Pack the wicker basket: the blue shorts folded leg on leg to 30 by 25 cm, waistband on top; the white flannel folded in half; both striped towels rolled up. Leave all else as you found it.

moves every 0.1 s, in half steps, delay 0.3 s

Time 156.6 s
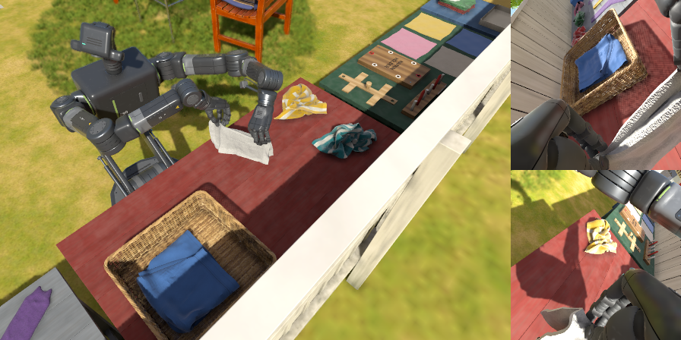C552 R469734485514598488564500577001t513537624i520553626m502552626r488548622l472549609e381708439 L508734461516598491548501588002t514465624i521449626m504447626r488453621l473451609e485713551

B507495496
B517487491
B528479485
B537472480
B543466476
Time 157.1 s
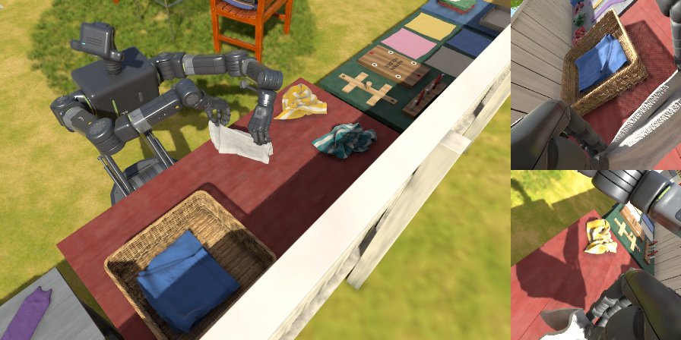C552 R469734484514598488564500577000t513537624i520553626m501551627r488548622l472550609e381708438 L508734460516598490548501588002t514465624i521449626m504447626r488453621l473451609e485713549

B548462473
L497494505 B552459471
B554458470
B553458471
B551460472
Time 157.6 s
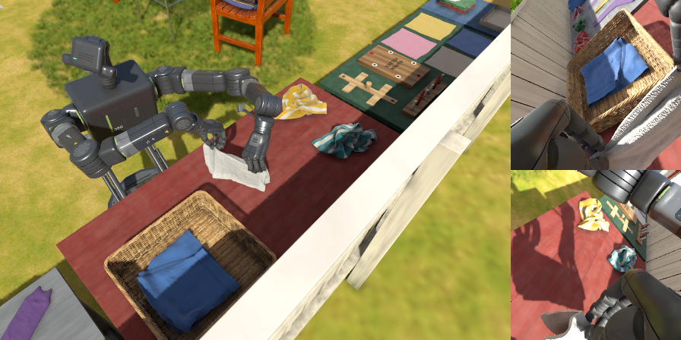C552 R466734451513598487569500572000t512537624i520553626m501551627r488548622l472550609e374708412 L503734425515598490555500584002t515465624i521449626m504447626r488453621l473451609e486713516

B546463474
B540469478
B532475482
B523483487
B512490493
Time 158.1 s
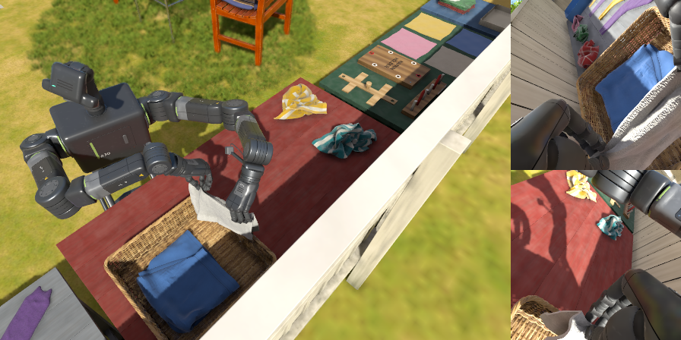C552 R457734406512598486576500565000t512537624i520553626m501551627r488548622l472550609e363708377 L492734377514598488563500578002t515465624i521448626m504447626r488453621l473451609e485713469

hold
hold
hold
hold
hold
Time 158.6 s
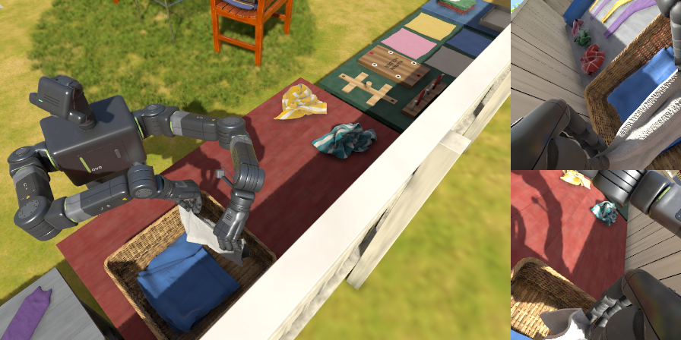C552 R452734390511598486579500562000t512537624i520553626m501551627r488548622l472549609e357708364 L485734358514598488566500575002t515465624i521448626m504447626r488453621l473451609e483713452

hold
hold
hold
hold
hold
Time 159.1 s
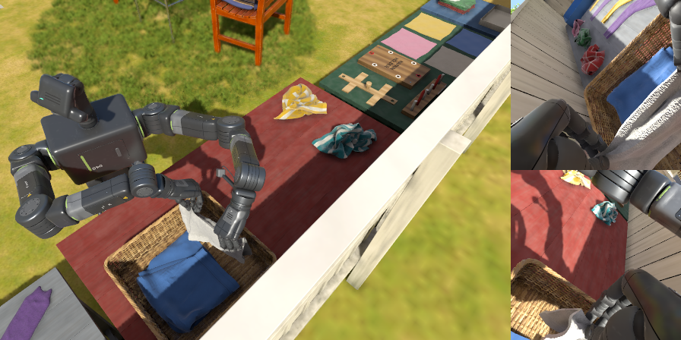C552 R453734390511598485579500562000t512537624i520553626m501551627r488548622l472549609e357708365 L486734359514598488566500575002t515465624i521448626m504447626r488453621l473451609e483713451

hold
hold
hold
hold
hold
